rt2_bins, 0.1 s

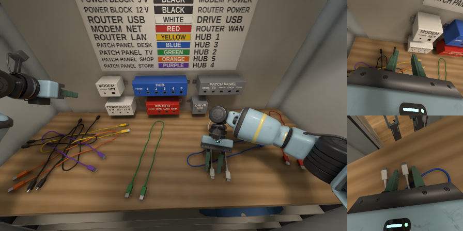R 419 -151 16, -69 16 -70, 21 98 1, 34. L 592 394 241, 77 -5 -64, -8 -100 -2, 34. Base. Head 0 40. Camera 185 0 481, 76 0 -64, 0 -100 0

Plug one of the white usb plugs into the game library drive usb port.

0 128 128 128 128 128 128 255 128 128 128 128 128 128 176 128 128 128 128 128
